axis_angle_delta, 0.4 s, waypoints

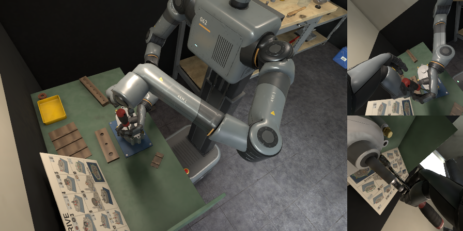R 538 -31 1054, 99 -16 0, 16 98 -15, 3, tips 17 37 124, 24 56 125, 6 57 124, -13 57 121. L 502 -29 1197, -6 2 -100, -2 100 2, 50, tips 17 -13 123, 27 -79 124, 6 -80 124, -13 -40 67. Base. Camera 698 393 1807, -42 -39 -82, -77 63 10

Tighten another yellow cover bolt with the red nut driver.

right position: 0.0 -0.1 0.0; rotation: -0.67 0.35 0.66 0.6; thumb: 0.0 0.0 0.0; index: 0.0 0.0 0.0; middle: 0.0 0.0 0.0; ring: 0.0 0.0 0.0
left position: 1.3 -0.3 0.0; rotation: 0.08 0.04 1.00 45.3; gripper: 5.0; thumb: 0.0 0.0 0.0; index: 0.0 0.0 0.0; middle: 0.0 0.0 0.0; ring: 0.0 0.0 0.0
base: 0.0 0.0 -0.1
